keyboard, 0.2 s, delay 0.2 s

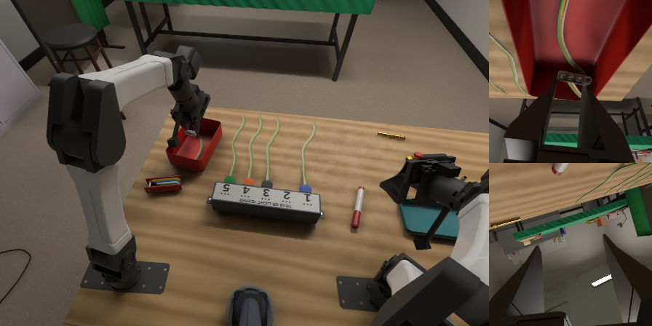R 374 515 343, -27 46 85, -96 -15 -22, 75. L -163 546 566, 8 93 36, -94 -5 33, 31. Camera 1439, 0 78 62, 100 0 0

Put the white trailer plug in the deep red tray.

L> a1 f27 s13 k1 x10
